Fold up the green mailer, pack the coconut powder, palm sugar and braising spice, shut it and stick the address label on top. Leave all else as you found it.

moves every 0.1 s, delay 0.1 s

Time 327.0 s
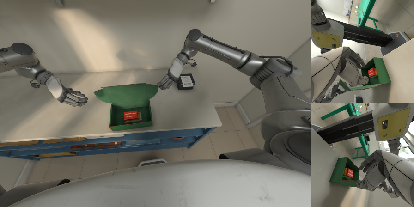C556 R510614359435576500486487402035t514525634i525576635m507576635r488577632e608570328 L405616334557578525455504589035t514475634i525424635m506423635r489423632e352543267 E492556

R498496507506482502500 L505492523502518498500
R499495507506482502500 L506492523502519497500
R499495506505483502500 L505492521503518498500
R499497503503489501500 L504494513502511499500
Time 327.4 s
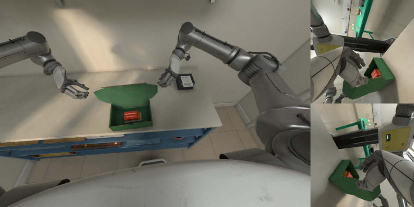C556 R510612361434574488512495401035t514525634i525576635m507576635r488577632e599570333 L407612343565575510480504598035t514475634i525424635m506423635r489423632e360548282 E492556

R499499500502496500500e491496505
hold
R501498498
R501499498500500500500
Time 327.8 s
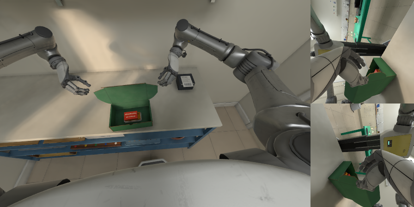C557 R509611362435574484522498403035t514525634i525576635m507576635r488577632e595569335 L407611346567574505490502600035t514475634i525424635m506423635r489423632e363549287 E492556

hold
R501500500 L502500501
hold
L501499499
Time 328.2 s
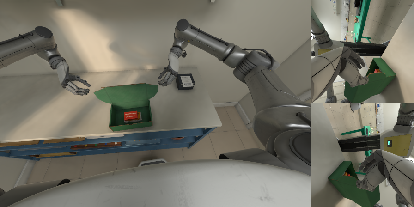C557 R509611362435574484522498403035t514525634i525576635m507576635r488577632e595569335 L407611347567574505490502599035t514475634i525424635m506423635r489423632e363550288 E492556

hold
hold
hold
R495507497500501500500t500502500i500497500m500497500r500497500 L507507499t500498500i500502500m500503500r500502500
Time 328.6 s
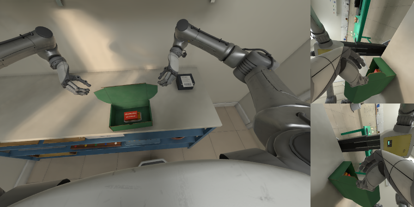C556 R509611362435574484522498403035t514525634i525576635m507576635r488577632e595569335 L407611347567574505490502599035t514475634i525424635m506423635r489423632e363550288 E492556

R489514494500502500500t500506500m500498500 L514514500t501494499m500501500
R485518493500503500500t500500501i500500501m500499500r500499500 L518518500t500498500i500500501m500501500
R485516495t500501500i500499500m500499500 L518516500t500498500i500500501
R485517495t500499500i500499500 L517517499t500502500i500501500m500501500
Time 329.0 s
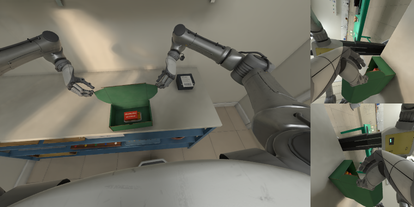C556 R505616361435574485520498402030t515528634i525574636m507574635r488574631e593572335 L412616347567574505490502599030t515471634i525425635m506425635r489425632e365553289 E492556

R486515495 L515515499t500501500
R491510496r500499500 L510510500m500501500
hold
hold
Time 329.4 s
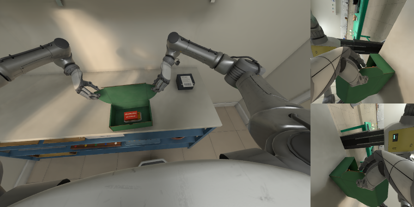C557 R500623360435574486519498402030t515527634i525573636m507573635r488575632e589576335 L417623347567574505490502599030t515472634i525426635m506426635r489425632e366557291 E492556

Rt500501500i500498500m500499500r500498500 L501498498t500498500i500502500m500502500r500502500
Rt501505500i500495500m500495500r500495500 Lt501495500i500505500m500505500r500506500
Ri500495500r500495500 L501499499i500505500
Rt501504500i500494500m500495500r500494500 Lt501496500i500505500m500505500r500506500
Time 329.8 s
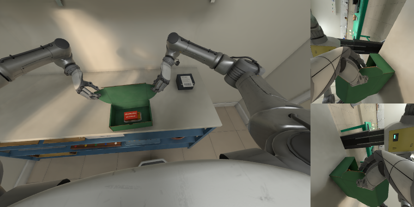C556 R499623360434574486519498402026t515529634i525571636m507572635r488572632e589576335 L417623347567574505490502599025t515470634i525428636m506428635r489428632e366557291 E492556

Rt501504500i500494500m500495500r500494500 Lt501496500i500505500m500505500r500506500
Ri500494500m500495500r500494500 Lt501496500i500505500m500505500r500506500
Rt501504500i500494500m500495500r500494500 Lt501496500i500506500m500505500r500506500
Rt501504500i500494500m500495500r500494500 Lt501496500i500506500m500505500r500506500
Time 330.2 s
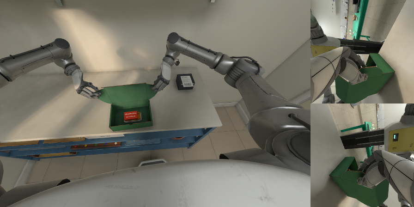C557 R499623360434574486519498402014t516535634i525564636m507565635r488564632e589576335 L418623347567574505490502599013t516465634i525435636m506435635r489436632e366557291 E492556

Rt501504500i500494500m500495500r500494500 Lt501496500i500506500m500505500r500506500
Rt501504500i500495499m500495500r500495500 Lt501496500i500506500m500505500r500505500
Rt501504500m500495500 Lt501496500m500505500
Rt500501500m500500499r500498500 Lt500498500i500502499m500504500
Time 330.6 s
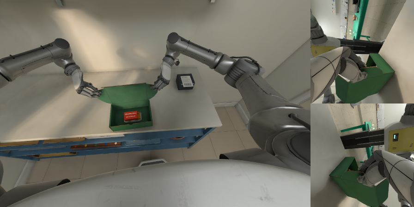C556 R499623360434574486519498402003t517539634i525557636m507559635r488557632e589576335 L417623347567574505490502599002t517460634i525442636m506441635r489443632e366557291 E492556

Rt501510496i498493497m500499498r500496500 Lt501490496i499507497m500502498r500504499
Rt502520492i497487495m500496497 Lt502480492i497512495m500504497
Rt503527488i497484493m499494497r501494497 Lt503472487i496516493m499506496r500505498
Rt502525489i497484493r501494497 Lt503474488r500506497e502508501
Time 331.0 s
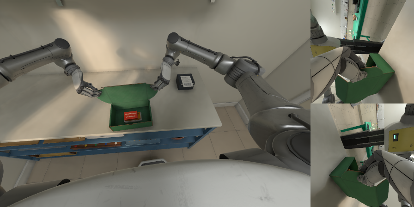C557 R499623360434574486519498402000t517541634i524556635m507556634r488554633e589576335 L418623347567574505490502599000t517458634i525444636m507444635r489445632e366557291 E492556

Rt503526489r500494497 Lt503474489i497517493m500507497e502519499
Rt503526489m500496499r500495498 Lt502474489r500505498e502526496
Rt503527488 Lt502474489m500506497e503528496
Rt503527488 Lt502474488i503517492e505529497
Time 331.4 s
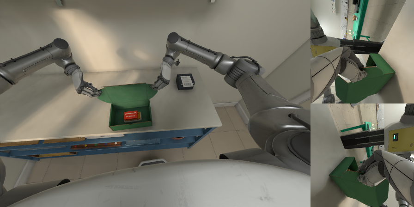C557 R499623360434574486519498402000t517540634i528554635m506554633r489553632e589576335 L418623347566575505490502599000t517458634i518444635m507445635r488446631e366563289 E492556

R501500498500502500500t503527488 L501499497500497500500t502473488e503526495
R501500494501509500500t503527488r500494497 L502499494500491500500t502473488e494514485
R502499490501516500500t503527488e524501490 L502498490500484500500t501474488e486505478
R502499487500519500500t503527488e528501487 L503498488500481500500t501474488
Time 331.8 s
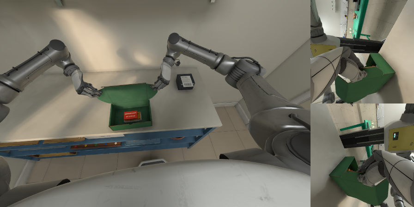C557 R499623359434574489514498401000t517540634i528554635m506554634r489554632e592576334 L418623347566575509485502599000t517458634i519444635m506445635r488446632e365572285 E492556

R502500488500519500500t503527488 L503498488500481500500t501473488
R501500488500519500500t503527488i493486493 L504499489500481500500t501473488
R500500489500519500500t504527488 L505499489500481500500t500473488
R500500489500519500500t504527488 L505499489500480500500t500473488i502516493r501506497
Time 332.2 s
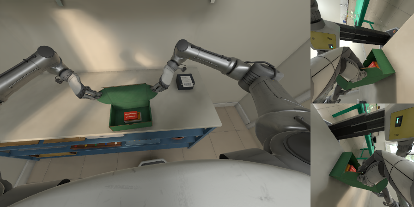C556 R499623356434574508488499401000t517540634i527553635m506554634r489554632e604577329 L419623344561575526460501592000t517458634i519445635m506444635r488445632e358571273 E492556

R499500488500519500500t504527488i495486494 L506499490500480499500t500473488
R498500488500519500500t504527488m500496498e519496488 L507499490500481499500t500473488e488491475
R498500489500519500500t504527488 L507499490500481500500t499473488r500506497
R497500490500519500500t504527488i497487494 L508499491501481500500t499473488
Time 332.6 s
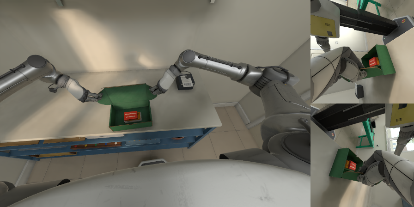C556 R498623353439575525462500408000t517540634i524553635m506555634r488555632e612576323 L421623341551575542437501577000t517458634i519445635m506444635r489445632e352568262 E492556

R496500489501519501500t504527488 L508500491501481500500t499473488
R496501488502520501500t504527488 L509500490502480500500t499473488
R495501487502519501500t504527488 L509501490502480500500t499473488
R494501487502519502500t503527488 L509501491503481499500t498473488
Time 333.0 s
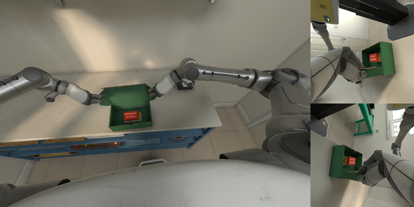C556 R497623350448574542439501421000t517540634i524553635m506555634r488555632e618575319 L423623338537575555418499557000t517458634i519445635m506444635r489445632e348563251 E492556

R493502488502519502500t503527488r501492496 L509501492503481499500t498473488
R493502489502519502500t503527488 L510502492503480499500t498473488
R493501490503519502500t503527488r500492496 L511502493503481499500t498473488
R492502491503519503500t503527488 L512502493503482499500t497473488
